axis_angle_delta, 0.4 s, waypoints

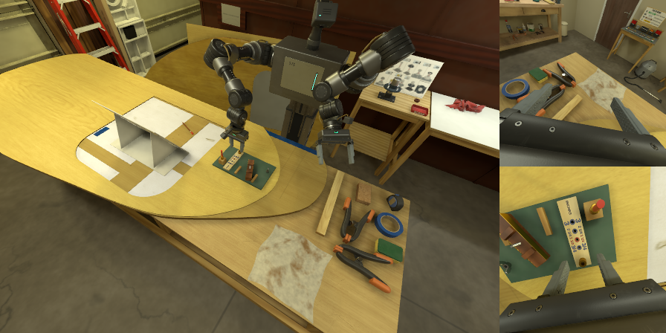R 557 -134 101, 1 0 -100, -1 -100 0, 52. L 576 333 302, 71 49 -50, 57 -82 0, 110. Base. Camera 1210 290 892, -56 -29 -77, -51 86 4

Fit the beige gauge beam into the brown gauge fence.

right position: 0.3 0.5 -5.4; rotation: 0.19 0.90 0.39 0.8; gripper: 5.3
left position: 0.0 0.0 0.0
